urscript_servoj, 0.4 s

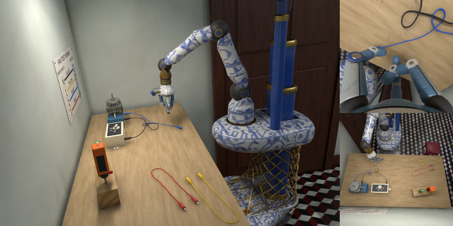R joints 0 13 -19 113 14 55 63, 451 -85 89, 6 11 -99, 1 -99 -11, 20, tips 0 -33 142, -18 -10 95, 1 0 140. Torso joints 413. Base. Camera 600 1304 664, -11 -92 -39, -98 16 -10
servoj([-0.0074, 0.2243, -0.3377, 1.9675, 0.2411, 0.9568, 1.1072])
rq_move(219)
set_thumb([0.000, -0.033, 0.142])
set_index([-0.018, -0.010, 0.095])
set_middle([0.001, 0.000, 0.140])
set_torso([0.413])
set_base([0.000, 0.000, 0.0000])

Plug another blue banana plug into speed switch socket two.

servoj([-0.0356, 0.3159, -0.3846, 1.9042, 0.3217, 1.1907, 1.5521])
rq_move(218)
set_index([-0.018, -0.010, 0.096])
set_middle([0.001, 0.001, 0.140])
set_base([0.000, 0.000, 0.0002])
